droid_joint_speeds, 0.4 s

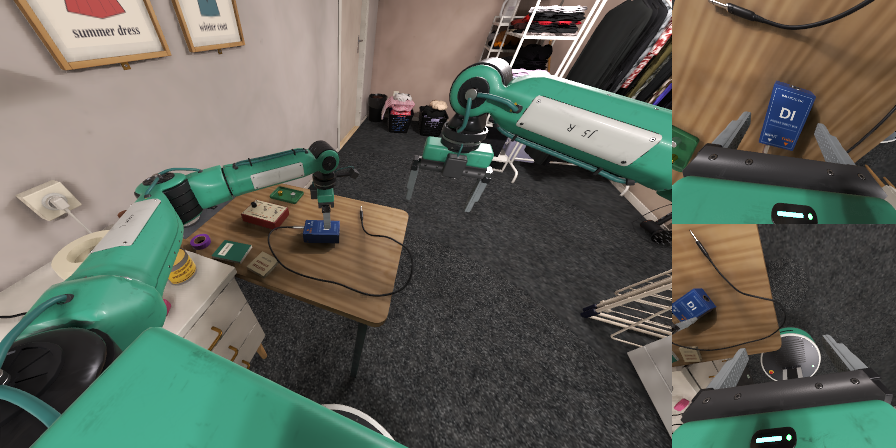R joints 103 21 -85 91 -77 100 -108, 576 -38 301, 0 0 -100, 0 -100 0, 110. L joints 79 43 -79 87 81 -91 -21, 660 263 99, 2 -1 -100, -91 -42 -1, 95. Torso joints 513. Camera 133 31 590, 69 26 -68, 35 -94 0

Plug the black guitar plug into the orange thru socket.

[0.00, 0.00, 0.00, 0.00, 0.00, 0.00, 0.00, 0.00, 0.04, -0.25, 0.04, -0.31, -0.04, 0.05, 1.07, 0.14, 0.000]
